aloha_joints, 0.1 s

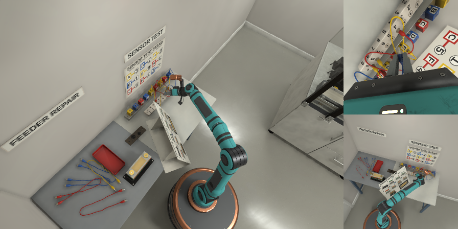R joints 31 5 99 52 51 -28, 774 -262 118, 73 28 -62, 19 79 58, 12. Camera 302 538 1339, 22 -48 -85, -77 -62 15
[0.533, 0.079, 1.736, 0.903, 0.892, -0.495, 0.11]

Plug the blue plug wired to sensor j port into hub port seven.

[0.542, 0.065, 1.761, 1.012, 0.748, -0.886, 0.00]
